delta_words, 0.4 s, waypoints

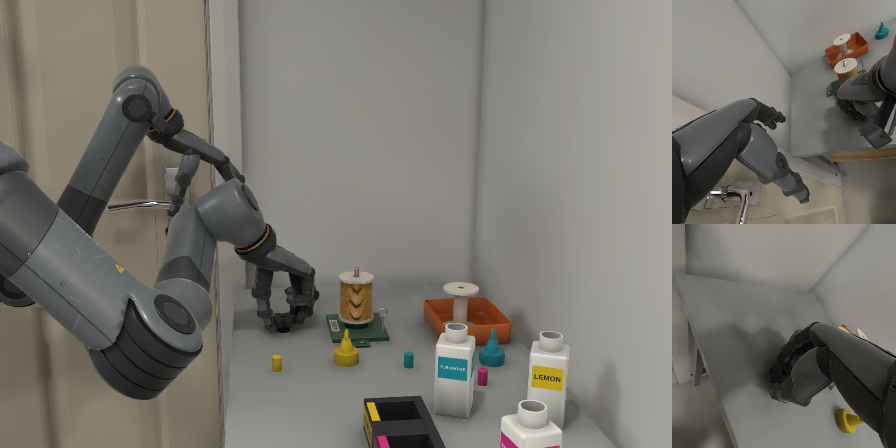R -85 425 1145, -1 100 0, 78 1 63, 36, tips 17 20 124, 26 73 125, 6 73 125, -13 40 67. L -218 265 1248, 0 100 0, -86 0 -51, 96, tips 17 13 122, 29 -106 123, 6 -107 125, -18 -107 121. Base. Camera 1300, 0 23 97, 100 0 0

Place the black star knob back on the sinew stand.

R right 0 close 17t500508499i500496499m500496499r500500498 L right 0
